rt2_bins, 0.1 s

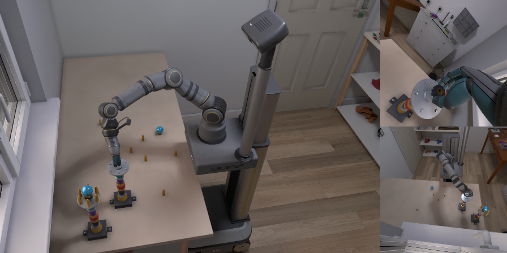R 522 205 293, 0 0 -100, 0 100 0, 22, tips 13 20 104, 20 56 105, 5 55 105. Base. Camera 467 1190 1453, -17 -69 -70, -98 19 5

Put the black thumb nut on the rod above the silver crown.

0 128 128 127 128 128 128 230 128 128 128 128 128 128 128 128 128 128 128 128
